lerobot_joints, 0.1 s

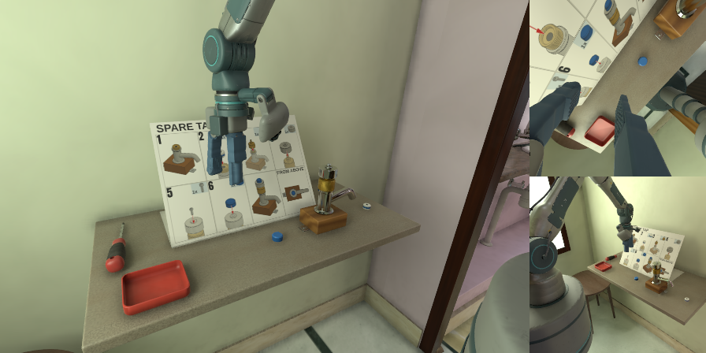R joints -11 42 94 0 46 -98, 604 115 170, -3 -1 -100, -94 -34 4, 57. Torso joints 262. Base. Camera 98 324 381, 82 -46 -36, -48 -88 2
{"j1.pos": -11.4, "j2.pos": 42.1, "j3.pos": 93.9, "j4.pos": -0.1, "j5.pos": 45.8, "j6.pos": -98.2, "grip.pos": 64, "t1.pos": 261.8, "forward.pos": 0.0, "left.pos": 0.0, "turn_left.pos": 0.0}

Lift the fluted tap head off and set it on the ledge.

{"j1.pos": -5.3, "j2.pos": 38.6, "j3.pos": 97.6, "j4.pos": 0.4, "j5.pos": 45.7, "j6.pos": -87.6, "grip.pos": 64, "t1.pos": 261.8, "forward.pos": 0.0, "left.pos": 0.1, "turn_left.pos": 0.0}
